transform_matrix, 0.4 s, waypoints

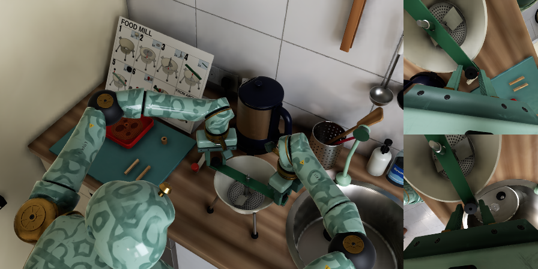R 537 -140 148, 0 1 -100, 98 -20 -1, 37. L 536 85 150, 0 0 -100, -63 78 0, 37. Base. Camera -131 -329 1186, 53 37 -76, 56 -83 -1
right matrix: 0.196 0.981 -0.004 0.537 0.981 -0.196 0.006 -0.140 0.005 -0.005 -1.000 0.148; gripper: 0.037
left matrix: -0.778 -0.628 -0.004 0.536 -0.628 0.778 0.001 0.085 0.003 0.003 -1.000 0.150; gripper: 0.037
base: 0.000 0.000 0.000

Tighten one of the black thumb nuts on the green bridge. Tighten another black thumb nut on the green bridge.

right matrix: -0.699 0.715 -0.002 0.537 0.715 0.699 0.012 -0.140 0.010 0.007 -1.000 0.149
left matrix: 0.078 -0.997 0.001 0.535 -0.997 -0.078 0.005 0.085 -0.005 -0.001 -1.000 0.150
